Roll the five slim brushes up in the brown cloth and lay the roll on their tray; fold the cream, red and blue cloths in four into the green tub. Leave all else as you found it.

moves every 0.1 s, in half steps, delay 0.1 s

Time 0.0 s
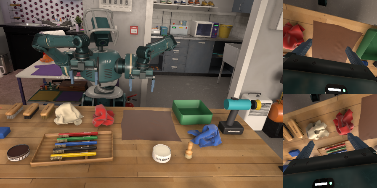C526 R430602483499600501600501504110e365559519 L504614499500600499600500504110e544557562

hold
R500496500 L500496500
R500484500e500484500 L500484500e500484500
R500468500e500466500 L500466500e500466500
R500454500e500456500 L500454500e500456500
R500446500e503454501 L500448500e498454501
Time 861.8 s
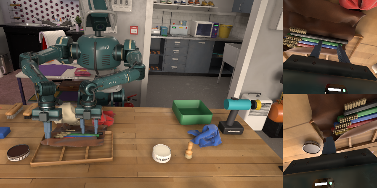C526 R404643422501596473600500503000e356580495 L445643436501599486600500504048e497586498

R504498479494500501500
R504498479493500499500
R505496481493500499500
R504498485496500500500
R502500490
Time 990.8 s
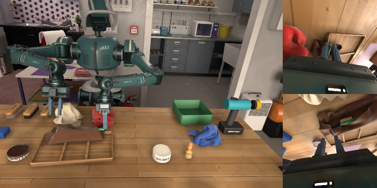C526 R405626444501591458600500503029e337573501 L461644446504593464509464407012e522595508

L484504498509500500500
L491504500
hold
hold
hold
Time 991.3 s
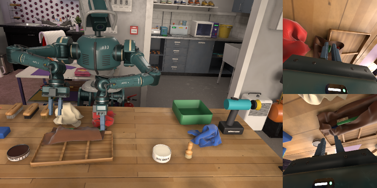C526 R405626444501591458600500503029e337573501 L458645446504595469509469405012e518595506

hold
hold
L502502499
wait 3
L500502500504498500500
L499502498510498502500
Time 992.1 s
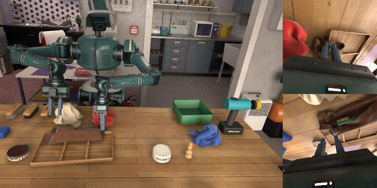C526 R405626444501591458600500503029e337573501 L459645446504595469509469405012e518595506

L501500497512498503500
L501500497512498501500
L499498498513498501500
L499498498514498503500
L498498496512498503500
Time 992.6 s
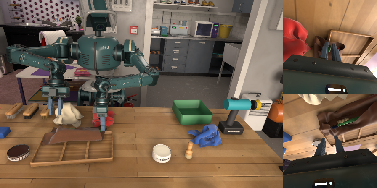C526 R405626444501591458600500503029e337573501 L459645446503598480512480403012e515595504

L500500496510498502500
L500500496509496500500
L500500496509496500500
L500500496507498501500
L500500496507498501500
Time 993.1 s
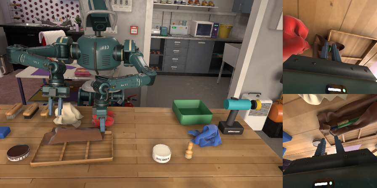C526 R405626444501591458600500503029e337573501 L459645445502600490514490402012e511594503

L499500494507498501500
L499500494505498502500
L499500494504498500500
L499502494504498500500
L499502494
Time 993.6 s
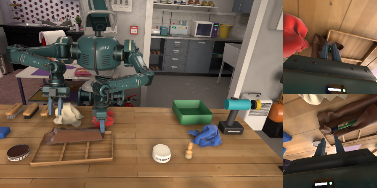C526 R405626444501591458600500503029e337573501 L459645443501600496516496401012e508594502

L500500496503498501500
hold
hold
hold
hold
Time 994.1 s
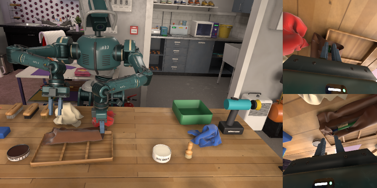C526 R405626444501591458600500503029e337573501 L459645442500600498517498401012e506594501

hold
L500502500
L500504500
L500506500
L500506500
L501504502
L501504502
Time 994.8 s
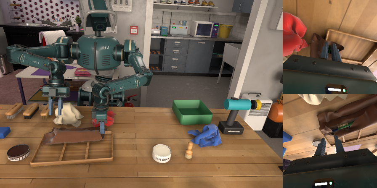C526 R405626444501591458600500503029e337573501 L459646442500600498517498402012e506594501

hold
L500500500
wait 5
R500504500 L500500500500500500510
R501510502 L500500500500500500507
R499514503500498500500
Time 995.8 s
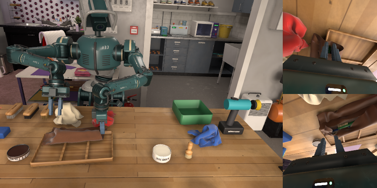C526 R405627444501591458600500503029e337573501 L459646442500600498517498402014e507594501

R499514503 L500498500
R499516503500498500500 L502494499
R501518502500498500500 L502490499
R501520502500498500500 L503484501
R501520502500498500500 L505480502500500500503
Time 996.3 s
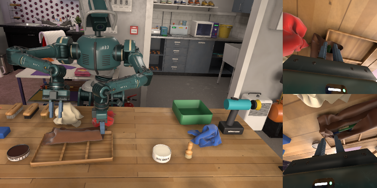C526 R405631444502591458600500505029e337575502 L459645442500600498517498402019e507594501

R500520504500498500500 L505480502
R500520504500498500500 L505484502
R499520503500498500500 L503488503500498500500
R499518503500498500500 L502490504499494503500
R499516503500498500500 L501490506498488505500
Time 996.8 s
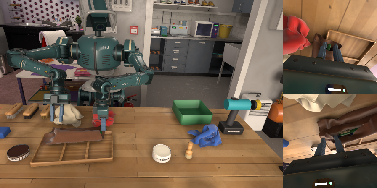C526 R405637445503591458600500507029e336578502 L460641443500600498518498402022e508592501

R499514503500498500500 L501492506499482507503
R500512500 L501494508498478510500
R500508500 L500494509498474510500
R500504500 L500494509498470510500
L500494509496470511500
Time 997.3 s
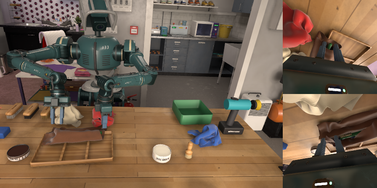C526 R405640446503591458600500508029e336580502 L460638445493600495535498406025e513593503

R500500500 L500496509494468511500
L500498509496468511500
L500498509496470511500
L500500509497472508500
L500500509497472508500
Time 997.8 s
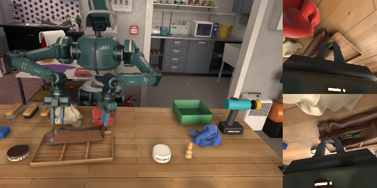C526 R405640446503591458600500508029e336580502 L460637447486598488561499421025e520596507

L497502508494472507500e517502510
L497504508493472505500
L495506509493470505500
L495508509493468505500
L494508507491468504503
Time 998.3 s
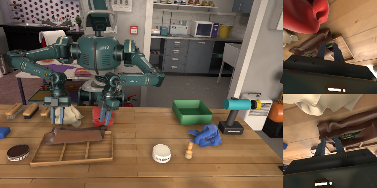C526 R405640446503591458600500508029e336580502 L459638450485596479581500441025e524598510

L494508507491470504500
L495508509493472503500
L496508506495474502500
L496508506495476502500
L496506506495480502500
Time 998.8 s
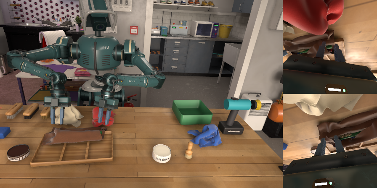C526 R405640446503591458600500508029e336580502 L458640452489594468594499466028e525602511

L497504503495484502500
hold
L500502500500498500500
L500500500
hold
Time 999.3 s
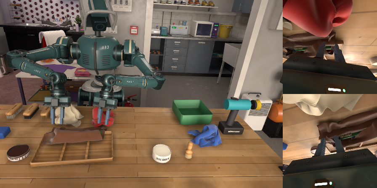C526 R405640446503591458600500508029e336580502 L457641452492593463597500477028e525603512

hold
L500500500
R500508500500500500497 L500506500
R499522503 L498514501
R499532503 L496520502500500500497
R499534503 L497524503500500500497
R500532504e502508499 L497522503
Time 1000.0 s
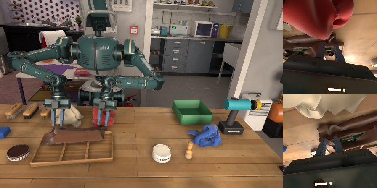C526 R405644446503591458600500508026e336582502 L457644453492593463597500477027e525604512

R502526504 L498520501
R501518502 L500518500
R500516500 L501514502
R500510500 L501508502
hold
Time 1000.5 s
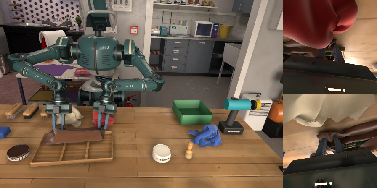C526 R405650447503591458600500508026e337584501 L457649453492593463597500477025e525607513

hold
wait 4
L498498501
hold
hold
hold
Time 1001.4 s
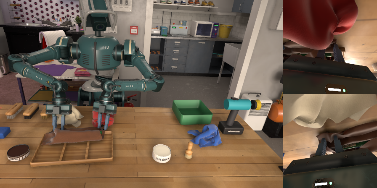C526 R405651447503591458600500508026e337584501 L456649453492593463597500477025e525607513

R500500500500500500490 L500500500500500500475
R500500500500500500490
R500500500500500500490
R500500500500500500484
hold
hold
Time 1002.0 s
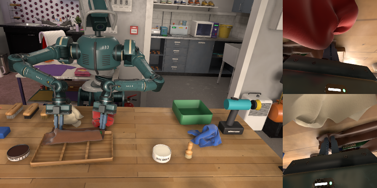C526 R405651447504591458600500508006e337584501 L456649453491593463597500477002e525607513

hold
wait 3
R496496502 L503496501500496500500
R496488502 L503490501500490500500
R499482503 L501484502501488497500
R499482503 L500482504501488497500
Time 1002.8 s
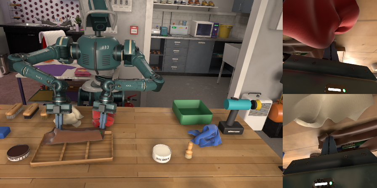C526 R405650447504591458600500508002e336584502 L456648454491593463598501479002e524607513

R499484503 L500484504500488500500
R499486503 L501486502500490500500
hold
R500498500 L500498500
hold
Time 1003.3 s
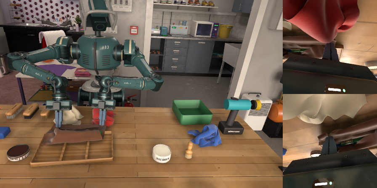C526 R405646448503591458600500508002e336582502 L456644454496593463599500489002e523606511

hold
R500494500500498500500 L500496500500498500500
R499486498 L500490500500496500500
R499480498500496500500 L499486498500494500500e497486493
R501478497 L499484498500494500500
R501478497500496500500 L499482498500494500500
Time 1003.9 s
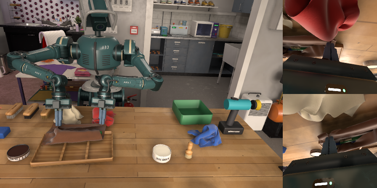C526 R405644448504591458600500509002e336581502 L456643454496593463600500491002e523604511

R501476497500496500500 L499482498500494500500
R500476496500496500500 L498482496500494500500
R500476496500496500500 L500482496500494500500
R501476493501496502500 L501482493502494499500
R501474488503496501500e507482497 L500482491504494498500
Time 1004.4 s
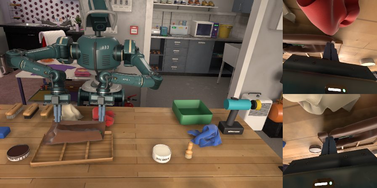C526 R405637446506591459599500513002e335578502 L455638453499593462600500497002e521602509

R502474484504496500500e511480495 L501480487504494498500
R503474481504498500500 L500480485506494499500
R502480479505498502500 L499486483507496501500
R501486478505496502500 L501490482507496501500
R502492475504498500500 L500494480509496500500
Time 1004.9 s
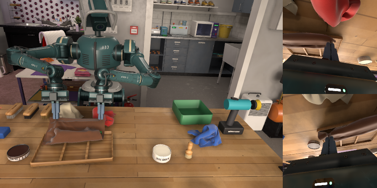C526 R406630442506592462599500516002e338574501 L456633450501594467600500502002e518599506

R502498475504498500500 L500498480509496500500
R502502475507498501500 L500502480508496499500
R503502472 L502502479508496499500
R503500472504498500500 L499500478509498500500
R501502473507498501500 L499500478507498501500
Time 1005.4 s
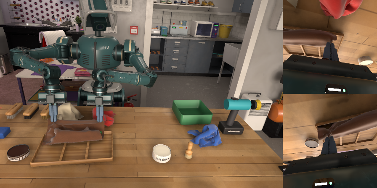C526 R407630435506594467598500518002e343575499 L456632444502597475600499506002e512597503

R502504475507498501500 L500504480509498500500
R503508477505498502500 L502510479510498502500
R502512479505498502500 L502512479510498502500
R503514481507498501500 L503514481509498500500
R502514484 L500512485509498500500
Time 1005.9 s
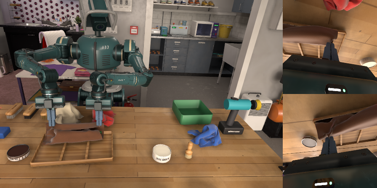C526 R407631428505596473598500520002e351576496 L456634439501599485600500508002e506595501

R501510487503500501500 L501510488506498499500
R501506493 L499506494
L501502497500500500500
L500500500
hold
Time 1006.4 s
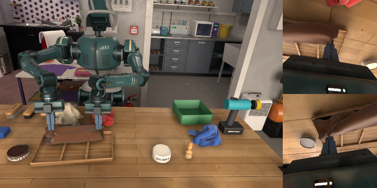C526 R408634425505597476598500520002e355578495 L456636436501599489600500508002e502594500

hold
R500500500502500499500
R498502496 L500502496
R499506487500500500500 L501506487500498500500
R500510480498500501500 L502508479
R499512478496500500500 L501510478500498500500
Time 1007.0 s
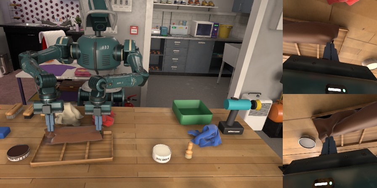C526 R408635424505597477598500520002e356579495 L456637434501599489600500509002e501594500

R498512481 L502510479
R500512485496498500500 L502508484497496499500
R501512487 L503510486
R500512489497500499500 L501510487496498500500
R500510489497500499500 L500510489
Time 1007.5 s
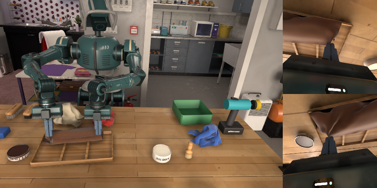C526 R408638419505596474598500521002e359581494 L457640429501599488599500511002e496594499

R499508494496500500500 L501508493497498499500
R500506496 L502506495
L501502497498500501500
hold
hold
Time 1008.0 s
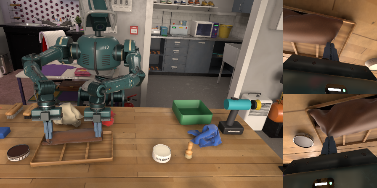C526 R407640418506596472598500521002e360582494 L457641428502599486599500512002e495594499

hold
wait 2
R501506497 L500506496499498498500
R499514494 L501510493
R499518494 L500514491497498499500
R499520494 L500514491
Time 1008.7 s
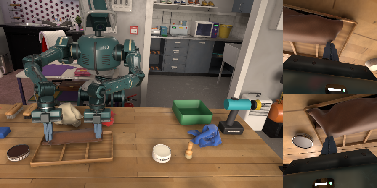C526 R407642417506596472598500521002e361583494 L457642427502599486599500513002e495594499

R500518496 L499514494498498501500
R499516498e505502498 L498514496
R500516500e502502499 L499512498
R500516500e504504498 L501510497
R500512500 L501506497
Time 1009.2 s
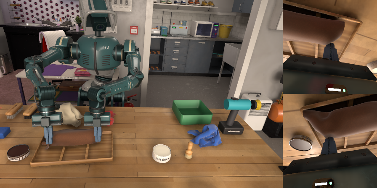C526 R408645416506596471598500521002e362584494 L457646426502599484599500514002e494596499

hold
hold
hold
hold
R500502500500500500510 L500500500500500500510
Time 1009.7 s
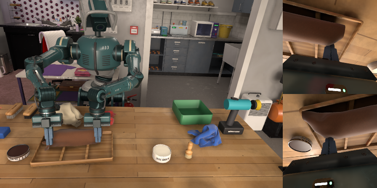C526 R408647416506596472598500521002e362585494 L457646425502599484599500514002e493596499

R500502500500500500506 L500500500500500500506
R500502500500500500509 L500502500500500500507
R499500498
hold
hold
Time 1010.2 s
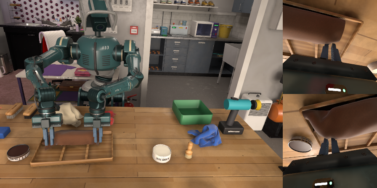C526 R407647416506596472598500521011e362585494 L457647425502599484599500514011e493597499

R502500499500500500505 L499500498500500500505
hold
R500498496 L501498497
R499492492497500499500 L502492495497500499500
R500486491495500498500 L502484490495500498500
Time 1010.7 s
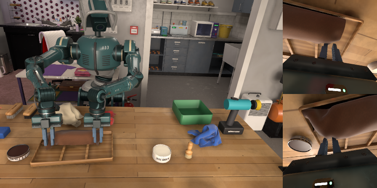C526 R408647415506596472598500521016e363585494 L457646425502599484599500514016e493596499

R498478490493500499500 L502478490493500499500
R497474493493500499504 L503474492493500499504
R494472496493502499500 L507472497494502501500e519486498
R494470501 L511470500496504500500
R493468503497504499500 L514466503496504500500
